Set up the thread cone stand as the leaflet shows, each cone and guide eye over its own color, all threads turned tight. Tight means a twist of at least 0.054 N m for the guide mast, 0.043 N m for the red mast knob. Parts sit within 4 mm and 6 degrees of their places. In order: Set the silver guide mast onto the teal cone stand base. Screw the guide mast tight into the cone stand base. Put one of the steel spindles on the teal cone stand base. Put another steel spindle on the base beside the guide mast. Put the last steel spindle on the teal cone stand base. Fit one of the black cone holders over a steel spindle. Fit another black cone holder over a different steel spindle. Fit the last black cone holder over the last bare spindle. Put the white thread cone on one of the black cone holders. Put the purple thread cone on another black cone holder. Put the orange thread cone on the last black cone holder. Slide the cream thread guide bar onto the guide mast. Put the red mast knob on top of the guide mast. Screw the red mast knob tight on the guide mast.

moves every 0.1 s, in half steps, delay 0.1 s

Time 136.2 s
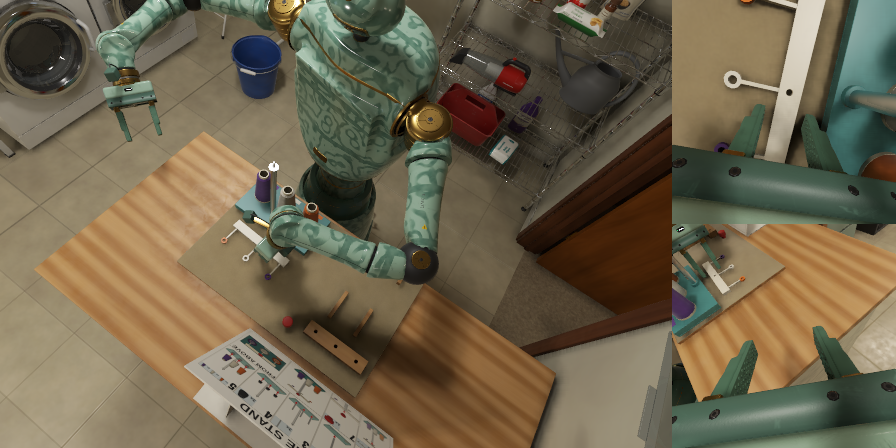C561 R406717416534557426409500458062e421684520 L490749357479597515560500580042e571690330

hold
hold
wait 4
L500500500500500500490
hold
hold
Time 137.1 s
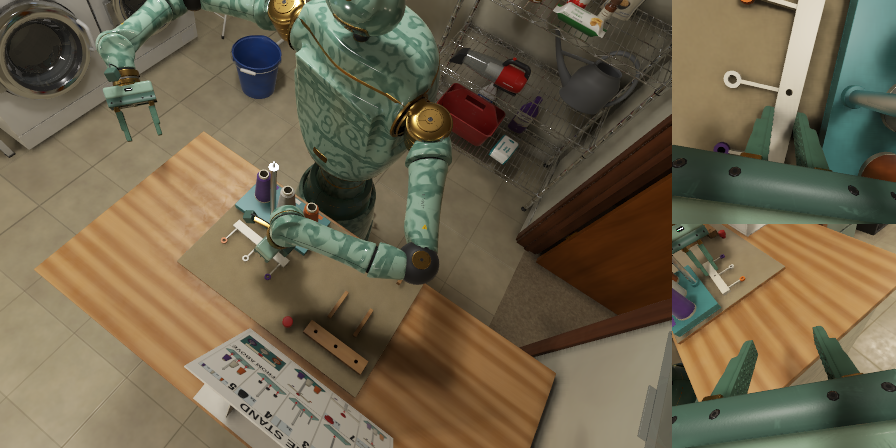C561 R406717416534557426409500458062e421684520 L490749357479597515560500580023e571690330

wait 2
L500490500
L498474499500496500500
L494448498504482501500
L490424498509464503500
L482400496518444504500
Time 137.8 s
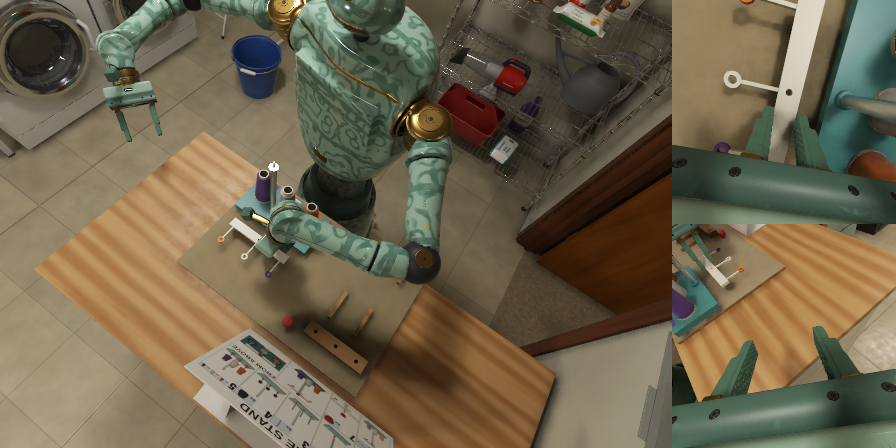C561 R406717416534557426409500458062e421684520 L489741356477596515552499585023e571688329

L476384495524430505500
L474378497528420504500
L473380498531416503500
L472380500537414499500
L470382501542414496500
